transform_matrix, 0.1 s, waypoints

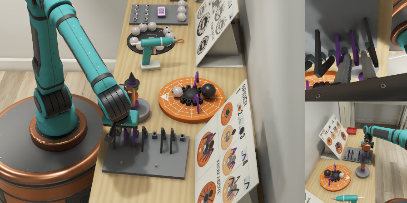R 474 -377 868, -1 44 -90, -100 -3 0, 20. Camera 798 -1572 2042, -14 75 -65, 99 16 -3
matrix: 0.025 -1.000 -0.009 0.474 -0.899 -0.026 0.437 -0.377 -0.437 -0.003 -0.900 0.868; gripper: 0.020

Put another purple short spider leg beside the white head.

gripper: 0.000
